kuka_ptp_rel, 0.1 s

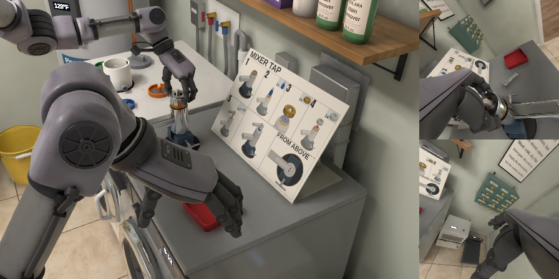R joints 19 18 130 -162 110 -168, 457 -200 403, 0 0 -100, 100 0 0, 96, tips 15 -12 123, 26 105 124, 5 106 125, -16 106 122, -40 102 103. L joints 18 40 68 70 -73 -64, 497 504 180, 0 0 -100, -70 72 0, 47, tips 15 -14 124, 23 -77 125, 5 -77 125, -12 -42 57, -28 -39 52. Torso joints 775. Base. Camera 430 -603 822, 12 80 -59, 99 -15 -1

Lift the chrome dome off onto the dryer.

R: PTP_REL {A1 0.01, A2 0.05, A3 0.01, A4 0.04, A5 0.01, A6 0.02}
L: PTP_REL {A1 -0.81, A2 1.66, A3 3.81, A4 1.20, A5 -1.29, A6 2.41}
L: GRIP(32.6)
